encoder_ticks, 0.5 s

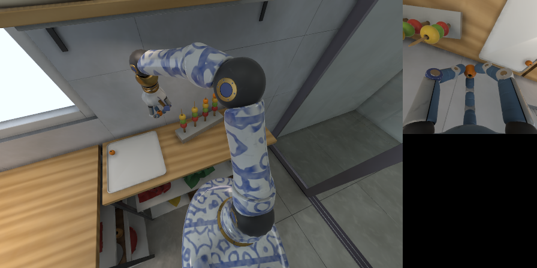R joints -8 29 38 85 -24 65 -46, 505 287 210, 15 3 -99, -10 99 2, 21, tips 0 -18 146, 17 9 146, -15 9 147. Torso joints 483. Base. Camera 13 144 698, 58 -6 -81, -10 -99 0
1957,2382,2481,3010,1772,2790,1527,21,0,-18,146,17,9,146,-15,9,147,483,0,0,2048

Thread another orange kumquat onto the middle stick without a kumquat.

2127,2325,2475,2998,1855,2850,1367,6,0,-14,144,12,7,144,-9,5,143,483,0,0,2048
